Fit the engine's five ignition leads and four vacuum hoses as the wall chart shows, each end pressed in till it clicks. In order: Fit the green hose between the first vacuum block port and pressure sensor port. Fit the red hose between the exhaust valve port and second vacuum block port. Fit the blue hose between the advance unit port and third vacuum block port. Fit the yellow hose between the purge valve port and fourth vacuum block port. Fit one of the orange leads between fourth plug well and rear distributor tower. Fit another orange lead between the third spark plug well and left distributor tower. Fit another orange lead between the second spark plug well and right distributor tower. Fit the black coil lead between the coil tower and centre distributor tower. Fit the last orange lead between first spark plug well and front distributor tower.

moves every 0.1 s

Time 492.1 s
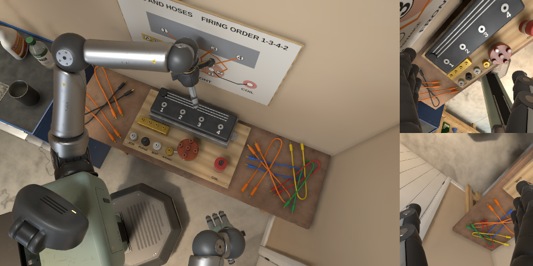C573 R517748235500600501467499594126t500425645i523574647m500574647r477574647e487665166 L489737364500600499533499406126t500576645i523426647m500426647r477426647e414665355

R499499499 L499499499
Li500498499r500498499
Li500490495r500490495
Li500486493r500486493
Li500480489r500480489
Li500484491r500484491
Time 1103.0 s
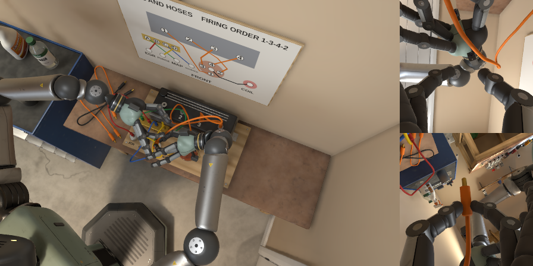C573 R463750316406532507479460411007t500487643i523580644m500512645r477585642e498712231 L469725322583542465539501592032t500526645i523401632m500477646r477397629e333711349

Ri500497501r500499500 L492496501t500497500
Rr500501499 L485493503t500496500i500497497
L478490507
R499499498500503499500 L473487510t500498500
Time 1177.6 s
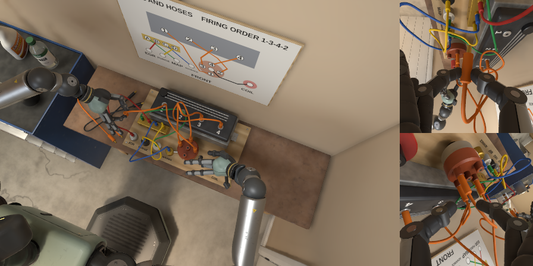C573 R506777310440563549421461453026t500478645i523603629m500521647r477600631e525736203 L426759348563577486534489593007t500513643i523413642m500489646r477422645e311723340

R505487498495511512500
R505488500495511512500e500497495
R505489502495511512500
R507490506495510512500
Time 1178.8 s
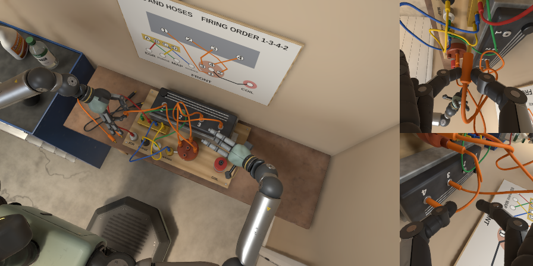C573 R520766323438543566445417503026t500478645i523603629m500521647r477600631e525739209 L426759348563577486534489593007t500513643i523413642m500489646r477422645e311723340

R502496516495511512500
R499497514495511512500
R495500513494511512500
R492503514494511512500
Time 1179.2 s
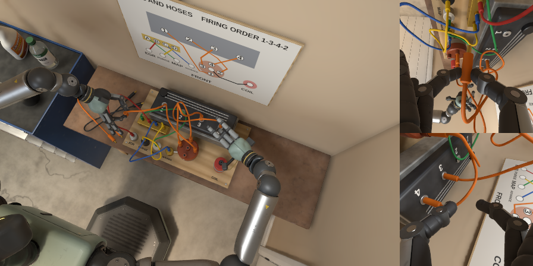C573 R520766330442538572462409518026t500478645i523603629m500521647r477600631e524743210 L426759348563577486534489593007t500513643i523413642m500489646r477422645e311723340

R492504515495511512500
R493504513496509510500
R494503510497507507500
R495502506
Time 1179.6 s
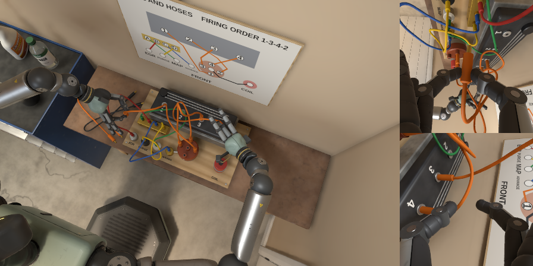C573 R518768336447535577479406528026t500478645i523603629m500521647r477600631e523747210 L426759348563577486534489593007t500513643i523413642m500489646r477422645e311723340

R498500501500501501500
hold
hold
R495501504
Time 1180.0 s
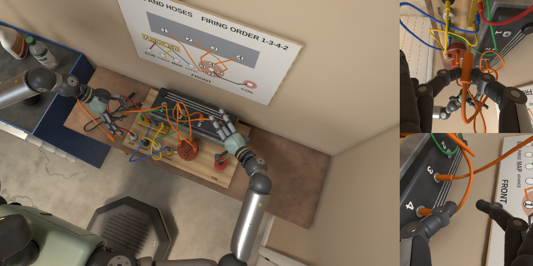C573 R518768337447534578481406528026t500478645i523603629m500521647r477600631e523748210 L426759348563577486534489593007t500513643i523413642m500489646r477422645e311723340

R491502509
R488503512
R487504514
R487505515
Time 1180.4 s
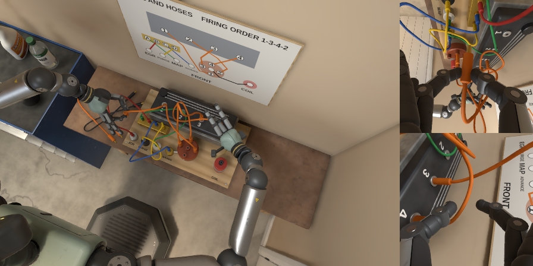C573 R514770342447534577481406528026t500478645i523603629m500521647r477600631e522750215 L426759348563577486534489593007t500513643i523413642m500489646r477422645e311723340

R488505514
R490504511
R492503509
R495501504
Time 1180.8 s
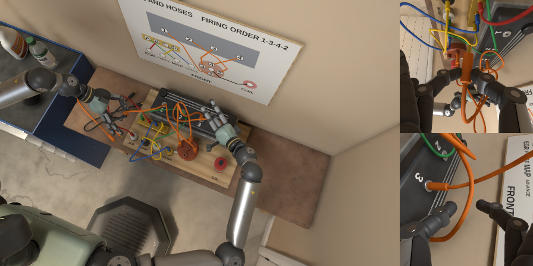C573 R510772348447534577481406528026t500478645i523603629m500521647r477600631e521752219 L426759348563577486534489593007t500513643i523413642m500489646r477422645e311723340

hold
R499499499
hold
Rt500501500m500498500r500502498
Rt500504500m500495500
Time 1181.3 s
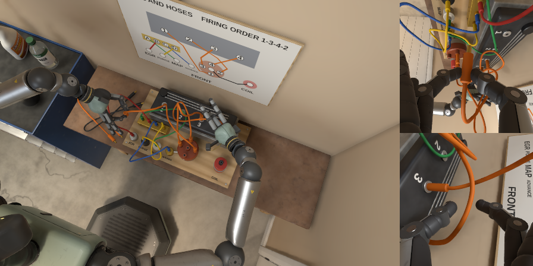C573 R510773348447534577481406528025t500478644i523603629m500520647r477600631e521753220 L426759348563577486534489593007t500513643i523413642m500489646r477422645e311723340

hold
Rt500504500m500495500
Rt500504500m500495500
Rt500504500m500495500
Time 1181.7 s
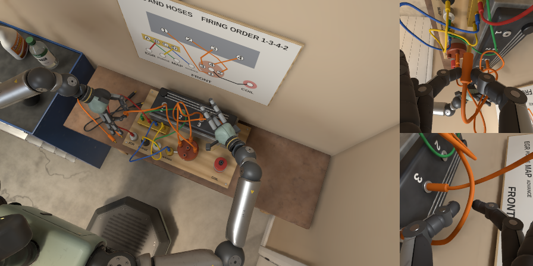C573 R510773348447534577481406528014t500482644i523603629m500515647r477600632e521753220 L426759348563577486534489593007t500513643i523413642m500489646r477422645e311723340

Rt500504501m500495500
Rt500504501m500495500
Rt500504500m500495500
Rt500505500m500495500
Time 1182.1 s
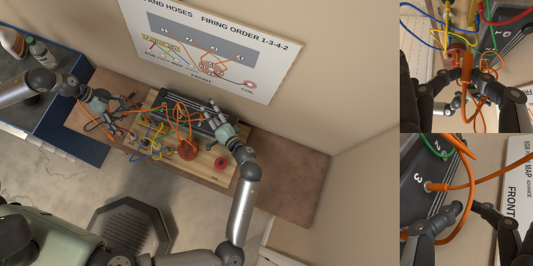C573 R510773348447534577481406528005t500486645i523603629m500509647r477600632e521753220 L426759348563577486534489593007t500513643i523413642m500489646r477422645e311723340

Rt500506500m500495500
Rm500496500
Rt500505500
Rt500503499m500495498
R498498499t500506497i500497502m500489495r500501499
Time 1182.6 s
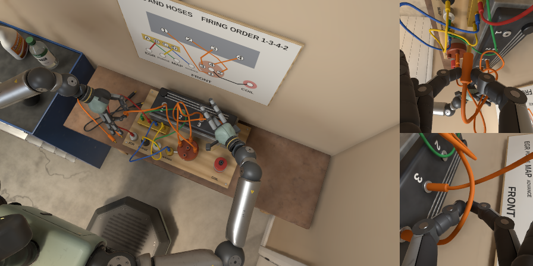C573 R510773348447534577481406528000t500491645i523603629m500506647r477600632e521753220 L426759348563577486534489593007t500513643i523413642m500489646r477422645e311723340

R498494498t500504498i500495504m500493497r500498501
R498489497i500494505r500498502
R498484496i500494505r500499501e502492498
R497480494t500507497i500494505m500488495
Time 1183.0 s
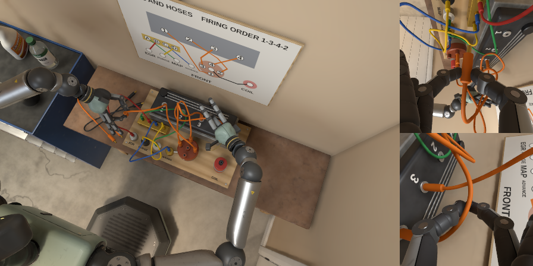C573 R509769347447534578481406528000t500491645i523597634m500505647r477596635e522751219 L426759348563577486534489593007t500513643i523413642m500489646r477422645e311723340

R496479492t500511495i500493505m500483491r500498501
R495479491i500493504m500483491r500496503
R494479489i500494504r500495504
R492480487i500493504r500493504
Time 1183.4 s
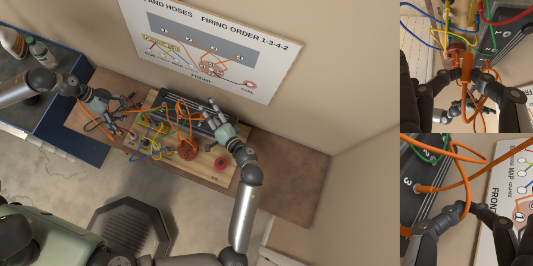C573 R508761344447534578481406528000t500491645i523589639m500503646r477593637e523748215 L426759348563577486534489593007t500513643i523413642m500489646r477422645e311723340

R492483488500500500500i500493504r500495503
R493486490m500485492r500497502
R495491493i500495503
Ri500495502
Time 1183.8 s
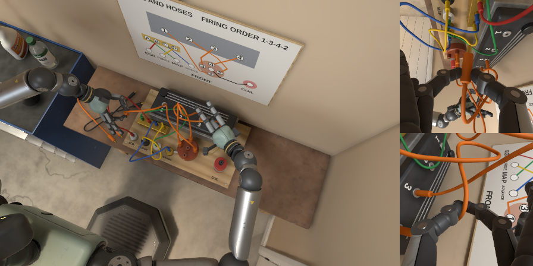C573 R507757340447535577481406529000t500489646i523582643m500501645r477585642e523746211 L426759348563577486534489593007t500513643i523413642m500489646r477422645e311723340

hold
Rt500514494
L498499499
R497496499 L501499503
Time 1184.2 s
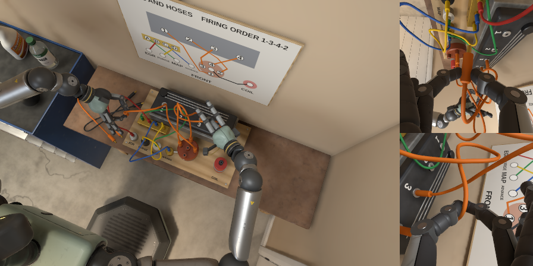C573 R507757340447534577481406529000t500489646i523578645m500501645r477587642e524746211 L426759349563577486534489593007t500513643i523413642m500489646r477422645e311723340

L505499508499500499500
L510499513498500499500
L514500517498500499500m500553443
L518499521498500499500
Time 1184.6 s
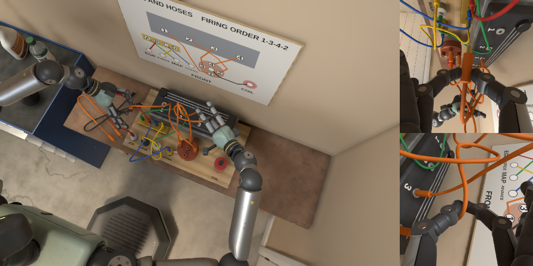C573 R507757340447534577481406529000t500489646i523578645m500501645r477587642e523746211 L432759355563576484534491593007t500513643i523413642m500489646r477422645e317723341

L521499522498500499500
L524499521498500499500
L525500518497500499500
L527500515497499498500
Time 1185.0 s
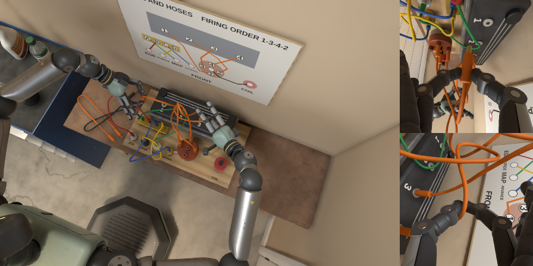C573 R507757340447534577481406529000t500489646i523578645m500501645r477587642e523746211 L443759365564574480535496594007t500513643i523413642m500489646r477422645e331720342

L528502512498499498500
L528504511498500498500
L529506511498500499500
L529508511497499499500
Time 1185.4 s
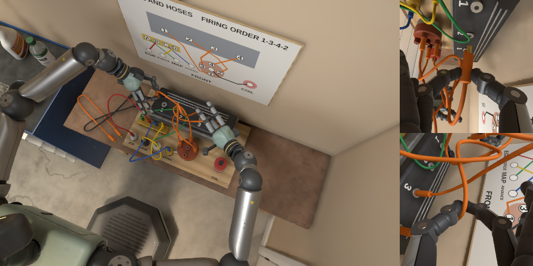C573 R507757340447535577481406529000t500489646i523578645m500501645r477587642e523746211 L457762370565572477535499594007t500513643i523413642m500489646r477422645e348718340

L528509509497499499500
L528511506497500498500
L527512501498500498500
L524514496499499498500
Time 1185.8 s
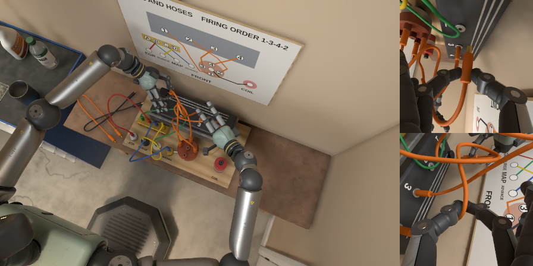C573 R507757340447534577481406529000t500489646i523578645m500501645r477587642e524746211 L470768372567570473535503594007t500513643i523413642m500489646r477422645e371717331

L521517493498499499500
L514520493498499499500
L507517493498499499500
L500510496499499499500
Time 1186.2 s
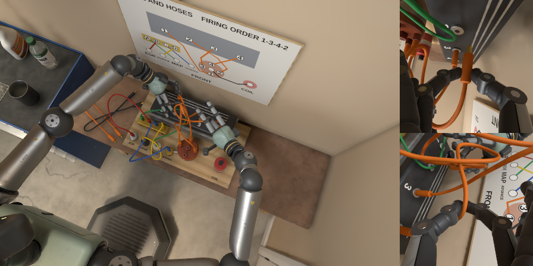C573 R507757340447534577481406529000t500489646i523578645m500501645r477587642e523746211 L477776370567568471534506594007t500513643i523413642m500489646r477422645e380722326

hold
L497499496
R497496498 L497499496
hold
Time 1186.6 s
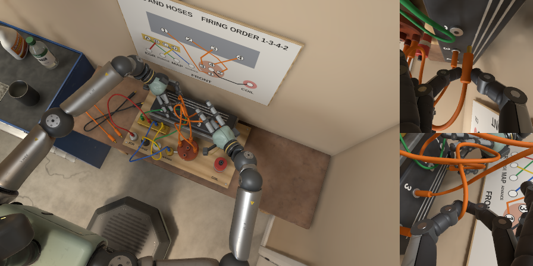C573 R507757340447534577481406529000t500489646i523578645m500501645r477587641e523746211 L477776371568568472534505594007t500513643i523413642m500489646r477422645e380723326

hold
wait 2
L496503496500500501500
L496509495
L495513494
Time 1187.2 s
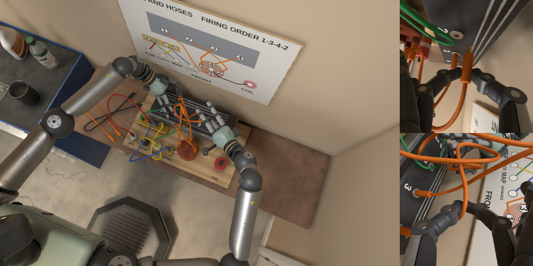C573 R507757340447534577481406529000t500489646i523578645m500501645r477587641e523746211 L477778370567569472534506594007t500513643i523413642m500489646r477422645e381723325

L494514494
L494511493500500500500
L494510491
L493506487
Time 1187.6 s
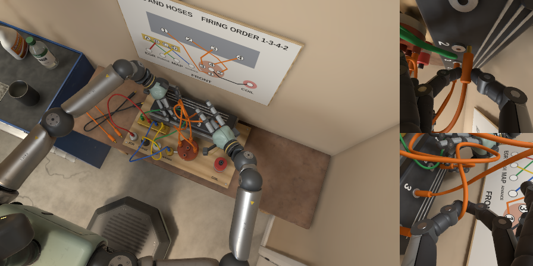C573 R507757340447534577481406529000t500489646i523578645m500501645r477587641e524746211 L476784369567569472534506594007t500513643i523413642m500489645r477422645e378726327

L492501484
L491498483
L492498483
L496499484
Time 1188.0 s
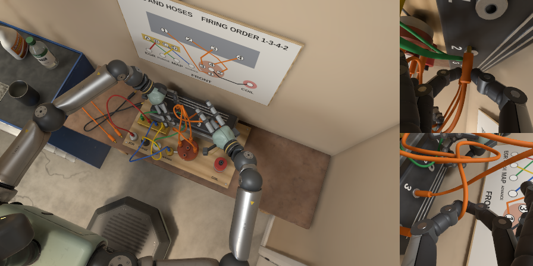C573 R506757340447534577481406529000t500489646i523578645m500501645r477587641e524746211 L474785363567569472534505594007t500513643i523413642m500489645r477422645e367731334

L500499485
L503498488
L504498492t500463473m500552451
hold
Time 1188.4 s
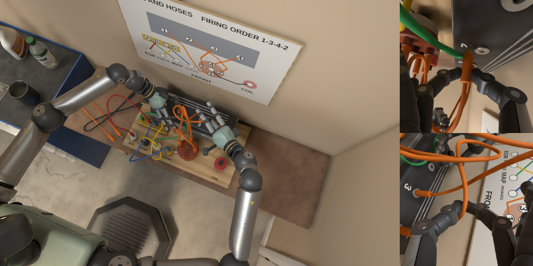C573 R507757340447534577481406529000t500489646i523578645m500501645r477587641e524746211 L476785359567569472534505594007t500513643i523413642m500489646r477422645e366732334

hold
L497498497500500500500
hold
hold
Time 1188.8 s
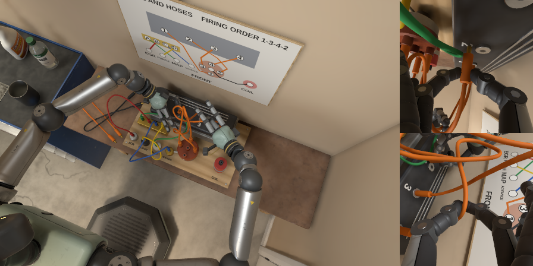C573 R507757340447534577481406529000t500489646i523578645m500501645r477587641e523746211 L476785359567569472534506594007t500513643i523413642m500488646r477422645e367732334

L499497499
L500496500
L500495500
L500495501
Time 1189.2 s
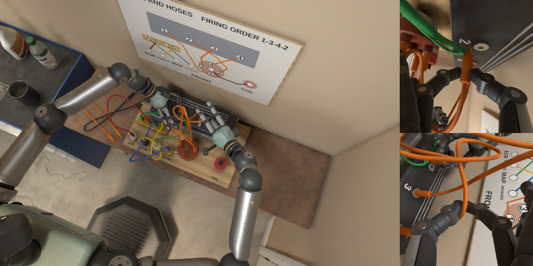C573 R507757340447534577481406529000t500489646i523578645m500501645r477587641e523746211 L477783360566569472534506594007t500513643i523413642m500488646r477422645e369730333

L500497504
L501498504
L501498505
L500498504
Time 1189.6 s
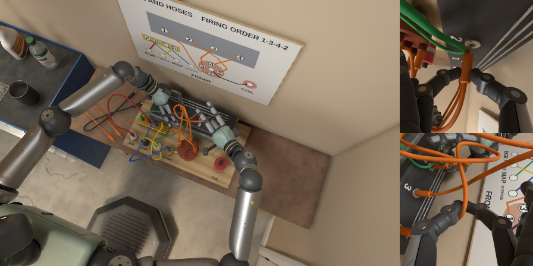C573 R507757340447534577481406529000t500489646i523578645m500501645r477587641e523746211 L479783363566569471534506594007t500513643i523413642m500488646r477422645e375728329

L498498501
hold
hold
hold
